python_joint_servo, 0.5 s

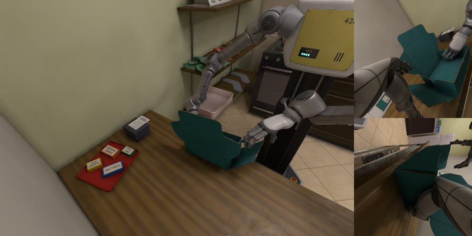R joints -2 50 -21 99 92 -28 -120, 550 -375 886, 79 -1 -62, 0 100 -2, 7, tips 17 38 133, 25 63 134, 6 61 134, -11 62 130. L joints 81 29 -122 123 -5 -69 121, 481 -65 1041, 22 -14 -97, -81 52 -26, 104, tips 8 19 128, 25 -121 130, 6 -121 131, -11 -122 127. Torso joints 930. Base. Camera 1059 24 1599, -56 -54 -63, -65 75 -7
right.servo_j([-0.039, 0.872, -0.372, 1.728, 1.604, -0.489, -2.099])
right.gripper.move(0.007)
right.move_thumb(0.017, 0.038, 0.133)
right.move_index(0.025, 0.063, 0.134)
right.move_middle(0.006, 0.061, 0.134)
right.move_ring(-0.011, 0.062, 0.130)
left.servo_j([1.418, 0.505, -2.123, 2.139, -0.086, -1.201, 2.115])
left.gripper.move(0.104)
left.move_thumb(0.008, 0.019, 0.128)
left.move_index(0.025, -0.121, 0.130)
left.move_middle(0.006, -0.121, 0.131)
left.move_ring(-0.011, -0.122, 0.127)
torso.move(0.930)
base.move(0.000, 0.000, 0.000)

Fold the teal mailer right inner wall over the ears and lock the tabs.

right.servo_j([-0.066, 0.860, -0.339, 1.748, 1.658, -0.473, -2.188])
right.gripper.move(0.000)
right.move_thumb(0.017, 0.042, 0.132)
right.move_index(0.025, 0.064, 0.134)
right.move_middle(0.006, 0.060, 0.134)
right.move_ring(-0.011, 0.064, 0.131)
left.servo_j([1.418, 0.506, -2.124, 2.146, -0.089, -1.209, 2.115])
left.move_ring(-0.011, -0.121, 0.127)
